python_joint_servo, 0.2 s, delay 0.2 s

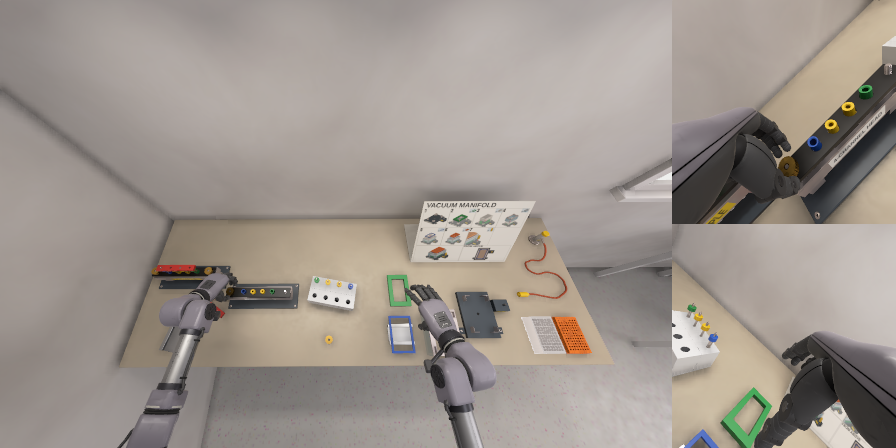R joints -38 9 127 22 -33 -18, 325 -255 208, 33 9 -94, 91 25 34, 96, tips 15 -12 123, 26 105 124, 5 106 125, -16 106 122, -40 102 103. L joints -13 25 94 34 -45 -14, 402 398 108, 0 -1 -100, -98 20 0, 35, tips 15 -22 125, 23 -72 125, 5 -72 125, -11 -40 66, -27 -38 59. Torso joints 723. Base. Head 0 62. Camera 225 0 968, 47 0 -88, 0 -100 0
right.servo_j([-0.656, 0.160, 2.213, 0.385, -0.577, -0.312])
right.gripper.move(0.096)
right.move_thumb(0.015, -0.012, 0.123)
right.move_index(0.026, 0.105, 0.124)
right.move_middle(0.005, 0.106, 0.125)
right.move_ring(-0.016, 0.106, 0.122)
right.move_little(-0.040, 0.102, 0.103)
left.servo_j([-0.223, 0.442, 1.649, 0.588, -0.786, -0.242])
left.gripper.move(0.035)
left.move_thumb(0.015, -0.022, 0.125)
left.move_index(0.023, -0.072, 0.125)
left.move_middle(0.005, -0.072, 0.125)
left.move_ring(-0.011, -0.040, 0.066)
left.move_little(-0.027, -0.038, 0.059)
torso.move(0.723)
base.move(0.000, 0.000, 0.000)
head.move(-0.001, 1.081)

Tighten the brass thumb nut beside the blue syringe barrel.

left.servo_j([-0.223, 0.440, 1.649, 0.585, -0.782, -0.245])
left.gripper.move(0.025)
left.move_thumb(0.015, -0.026, 0.125)
left.move_index(0.023, -0.066, 0.125)
left.move_middle(0.005, -0.066, 0.125)
left.move_little(-0.027, -0.038, 0.060)
